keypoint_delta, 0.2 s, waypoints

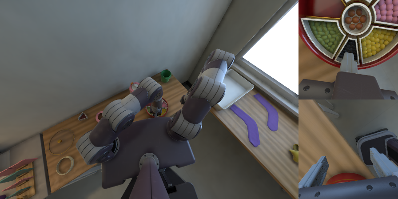R 296 810 335, 0 100 0, 10 0 -99, 94. L 53 857 277, 1 100 -1, 98 -1 -21, 0. Base. Camera 909, 0 90 44, 100 0 0

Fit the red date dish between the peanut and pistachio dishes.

R499500500499499500503499500 L481470499498500502498500502 B500500500
